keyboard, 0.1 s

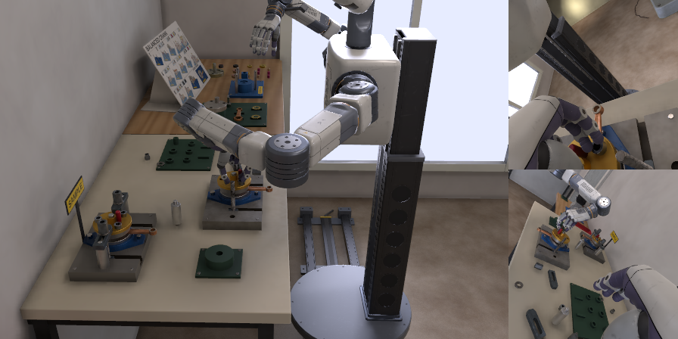R 43 561 1877, -12 95 -28, -36 -31 -88, 96, tips 15 -12 123, 21 106 124, 4 106 125, -13 107 122, -28 104 102. L -60 734 1287, 1 100 1, -94 1 -34, 28, tips 15 -24 124, 24 -67 123, 6 -66 123, -10 -40 65, -21 -39 59. Camera 842, -1 48 88, 100 1 0

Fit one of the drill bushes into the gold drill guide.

L> r2 z5 index 0 -1 1
